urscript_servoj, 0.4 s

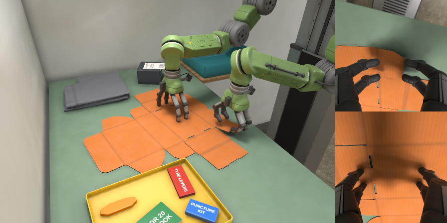R joints -16 10 28 57 141 117 52, 529 -63 15, 1 0 -100, -27 96 0, 122, tips 18 -69 146, 18 69 146, -18 69 146, -18 -69 146. L joints -14 -8 0 116 135 133 72, 368 110 20, 2 -8 -100, -27 96 -8, 48, tips 18 33 132, 18 -31 131, -18 -31 131, -18 32 131. Torso joints 764. Base. Camera 806 719 540, -26 -80 -54, -95 32 0
servoj([-0.2875, 0.1740, 0.4875, 1.0016, 2.4625, 2.0376, 0.9083]) # right
rq_move(8) # right
set_thumb([0.018, -0.069, 0.146]) # right
set_index([0.018, 0.069, 0.146]) # right
set_middle([-0.018, 0.069, 0.146]) # right
set_ring([-0.018, -0.069, 0.146]) # right
servoj([-0.2385, -0.1332, -0.0073, 2.0191, 2.3565, 2.3264, 1.2507]) # left
rq_move(159) # left
set_thumb([0.018, 0.033, 0.132]) # left
set_index([0.018, -0.031, 0.131]) # left
set_middle([-0.018, -0.031, 0.131]) # left
set_ring([-0.018, 0.032, 0.131]) # left
set_torso([0.764])
set_base([0.000, 0.000, 0.0000])

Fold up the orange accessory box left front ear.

servoj([-0.2912, 0.1782, 0.4647, 0.9937, 2.4752, 2.0029, 0.9347]) # right
rq_move(14) # right
set_thumb([0.018, -0.065, 0.148]) # right
set_middle([-0.018, 0.069, 0.147]) # right
set_ring([-0.018, -0.066, 0.148]) # right
servoj([-0.3288, -0.0857, 0.0670, 2.0123, 2.2063, 2.5353, 1.1970]) # left
rq_move(177) # left
set_thumb([0.018, 0.024, 0.129]) # left
set_ring([-0.018, 0.026, 0.130]) # left
set_torso([0.763])
